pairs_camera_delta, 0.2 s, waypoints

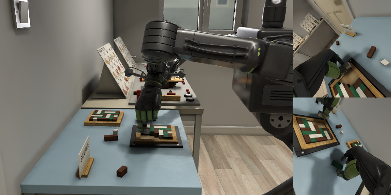R 21 60 1158, -1 96 28, -84 15 -52, 20, tips 15 22 124, 15 71 125, 6 44 74, -10 40 66, -21 39 59. L -11 101 926, -1 96 28, 31 -26 92, 3, tips 15 -34 124, 16 -60 125, 7 -45 63, -10 -42 56, -22 -42 51. Base. Camera 419, 1 -96 -28

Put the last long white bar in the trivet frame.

R: position x=+0 y=+0 z=-1 rotation rx=-0.1 ry=+0.1 rz=+0.0 thumb thumb_x=+0 thumb_y=+0 thumb_z=+0 index index_x=+0 index_y=+0 index_z=+0 middle middle_x=+0 middle_y=+0 middle_z=-1 ring ring_x=+0 ring_y=+0 ring_z=+0 little little_x=+0 little_y=+0 little_z=+0 | L: position x=+14 y=-2 z=+19 rotation rx=+0.1 ry=-14.4 rz=-4.2 grip=-3 thumb thumb_x=+2 thumb_y=-12 thumb_z=-3 index index_x=+2 index_y=+11 index_z=-4 middle middle_x=+0 middle_y=+0 middle_z=+0 ring ring_x=+0 ring_y=+1 ring_z=+0 little little_x=+0 little_y=+0 little_z=+0 | base forward=+0 left=+0 turn_left=+0.0
